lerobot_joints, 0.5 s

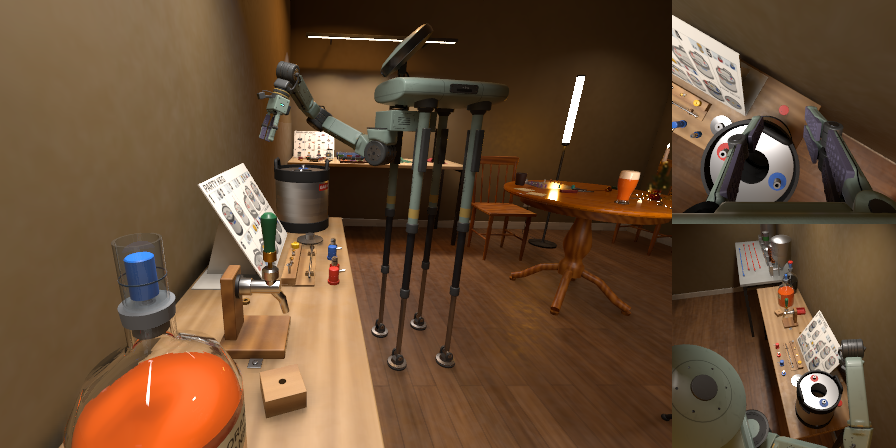R joints 50 109 -59 103 -76 99 41, 708 74 353, 32 11 -94, 34 -94 0, 52. Torso joints 611. Base. Camera 722 1382 403, -21 -93 -29, -98 21 3
{"j1.pos": 49.7, "j2.pos": 109.3, "j3.pos": -58.9, "j4.pos": 103.5, "j5.pos": -76.0, "j6.pos": 98.8, "j7.pos": 41.1, "grip.pos": 43, "t1.pos": 611.0, "forward.pos": 0.0, "left.pos": 0.0, "turn_left.pos": 0.0}

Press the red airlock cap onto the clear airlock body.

{"j1.pos": 49.7, "j2.pos": 109.4, "j3.pos": -58.9, "j4.pos": 103.5, "j5.pos": -76.0, "j6.pos": 98.8, "j7.pos": 41.1, "grip.pos": 43, "t1.pos": 611.0, "forward.pos": -0.5, "left.pos": -8.9, "turn_left.pos": -0.1}
